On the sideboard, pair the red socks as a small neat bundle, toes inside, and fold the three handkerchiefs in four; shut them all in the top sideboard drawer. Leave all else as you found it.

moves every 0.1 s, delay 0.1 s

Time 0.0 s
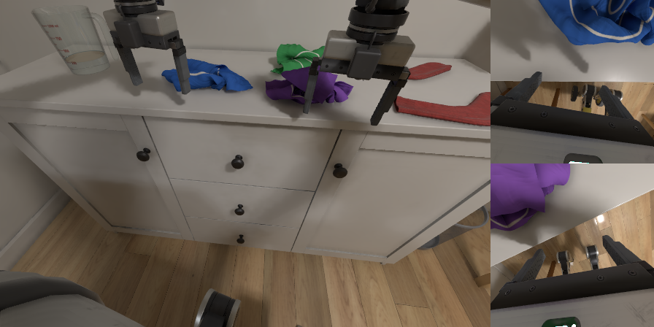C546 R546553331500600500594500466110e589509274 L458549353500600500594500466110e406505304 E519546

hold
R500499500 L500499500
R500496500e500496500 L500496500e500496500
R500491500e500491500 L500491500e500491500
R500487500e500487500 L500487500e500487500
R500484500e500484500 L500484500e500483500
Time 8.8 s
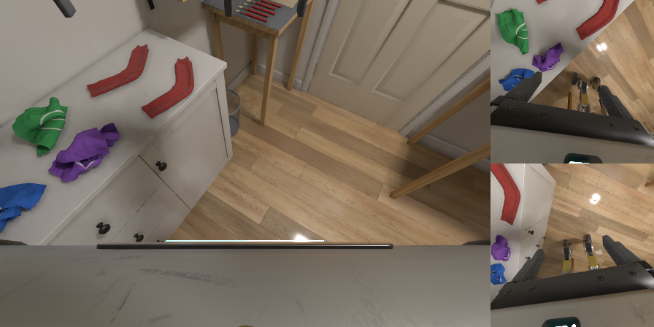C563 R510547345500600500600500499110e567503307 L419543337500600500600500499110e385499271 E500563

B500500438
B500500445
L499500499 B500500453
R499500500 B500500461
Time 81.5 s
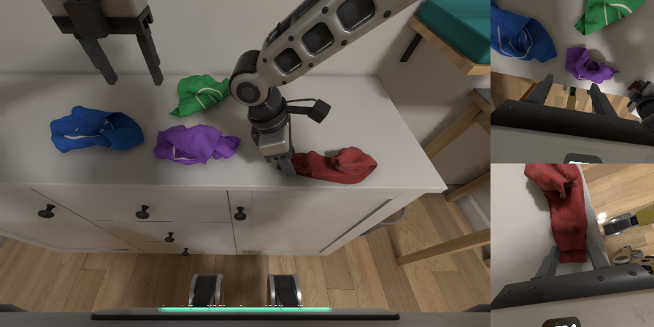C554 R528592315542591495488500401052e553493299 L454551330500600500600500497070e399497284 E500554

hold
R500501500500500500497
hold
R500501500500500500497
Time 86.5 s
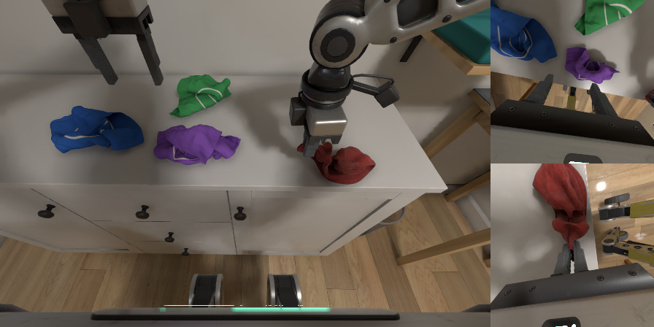C554 R534580314506600500499500400008e586486288 L454551330500600500600500497070e399497284 E500554

R512491498500498512500e543520483
R512491499499498512500e542525482
R511492499499498511500e536525483
R507495499e521516489
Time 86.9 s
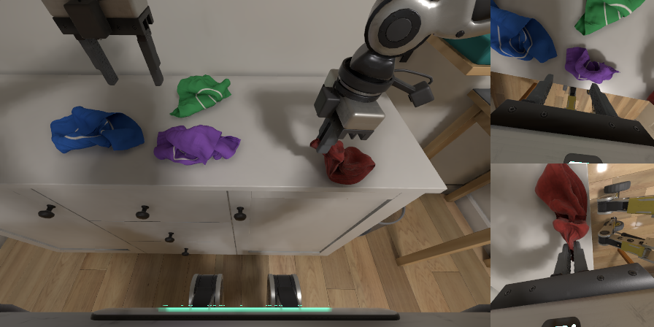C554 R539576313488599500502500400008e603494280 L454551330500600500600500497070e399498284 E500554

R503498499500499502500e506505496
R499500500e500501500
hold
hold
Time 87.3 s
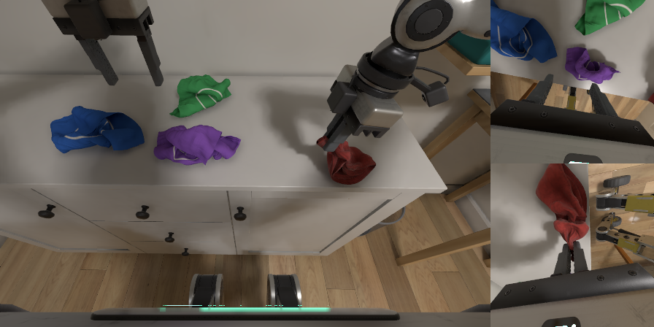C554 R541575313482598499504500400008e609498277 L454551330500600500600500497070e399498284 E500554

hold
hold
R506499500500500505500e514513491
R511499500500499511500e526526482
R514499499499499514500
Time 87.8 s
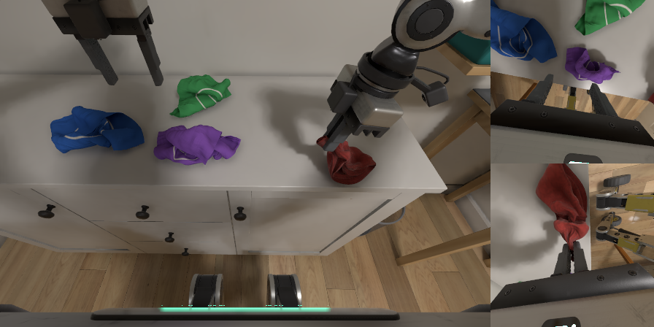C554 R542575313480598499504500400008e611500275 L454551330500600500600500497070e399498284 E500554

R514498499499499514500
R513498500499499513500
R513498500499498513500
R513498500499498513500
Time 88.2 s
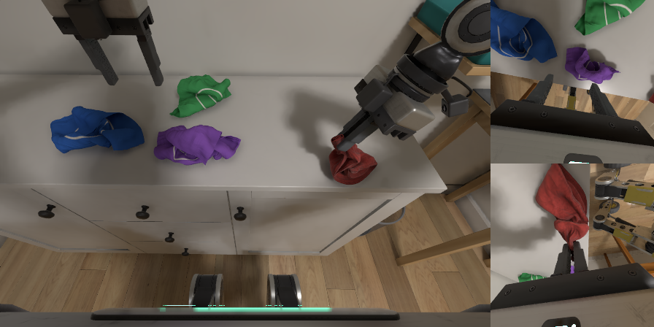C554 R548574313460592498505500400008e621510265 L454551330500600500600500497070e399498284 E500554

R513498500499499513500
R512501500499499512500
R510503501499499511500
R509504501499499511500
